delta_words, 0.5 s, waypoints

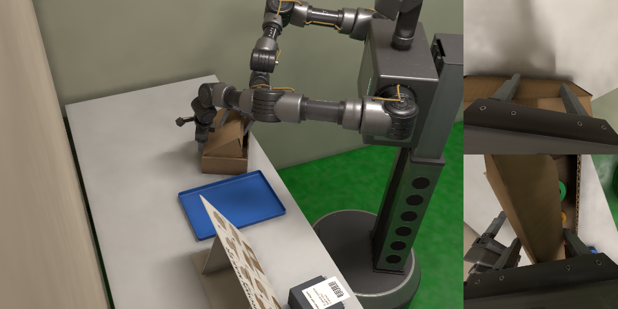R 20 1251 1518, -43 89 -14, 90 42 -7, 82. L -97 1308 1519, -7 94 34, 8 -33 94, 80. Base. Camera 1370, 1 68 74, 100 -1 0

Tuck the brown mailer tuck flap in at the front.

R right 5 down 10 near 6 tipnear 1 tipright 8 close 13 L right 2 away 2 tipaway 0 close 1 B500500500
